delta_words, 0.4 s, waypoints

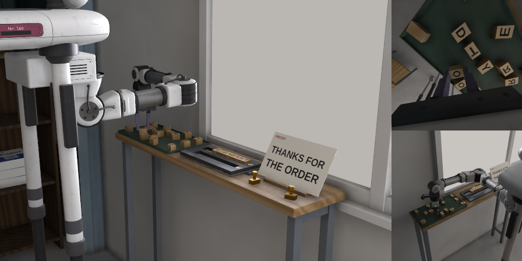R -220 518 2052, 0 100 0, 99 0 15, 31. Base. Camera 564, 0 25 97, 100 0 0

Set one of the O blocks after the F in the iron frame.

R up 18 tipaway 0 close 31 B499500500
